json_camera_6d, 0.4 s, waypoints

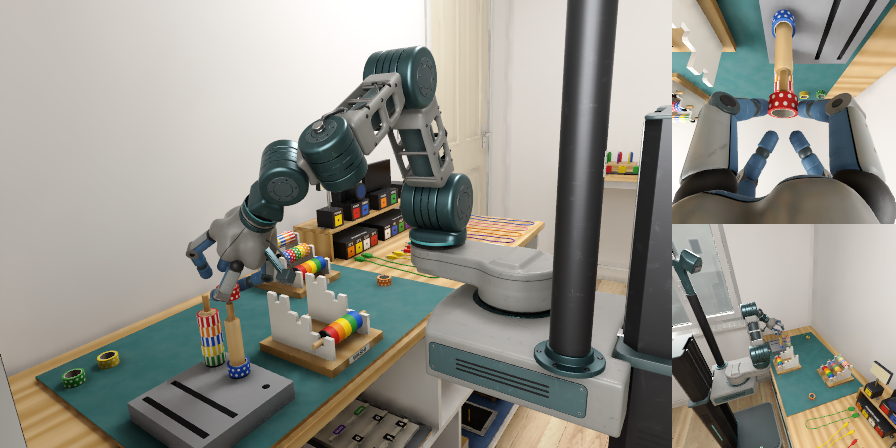R -199 92 805, -49 62 61, -87 -35 -34, 43, tips 0 -38 157, 34 0 157, 0 24 153, -24 0 153. Base. Camera 1294, -7 -96 -26
{"arm": {"position": [-0.199, 0.092, 0.805], "rotation": [0.002, 0.698, -0.716, -0.872, -0.350, -0.343], "gripper": 0.043, "thumb": [0.000, -0.038, 0.157], "index": [0.034, 0.000, 0.157], "middle": [0.000, 0.024, 0.153], "ring": [-0.024, 0.000, 0.153]}, "base": [0.000, 0.000, 0.000]}

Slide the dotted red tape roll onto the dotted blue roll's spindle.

{"arm": {"position": [-0.195, 0.160, 0.823], "rotation": [0.002, 0.699, -0.715, -0.872, -0.349, -0.344], "gripper": 0.028, "thumb": [0.000, -0.031, 0.155], "index": [0.023, -0.003, 0.153], "middle": [0.000, 0.024, 0.153], "ring": [-0.024, 0.000, 0.153]}, "base": [0.000, 0.000, 0.000]}
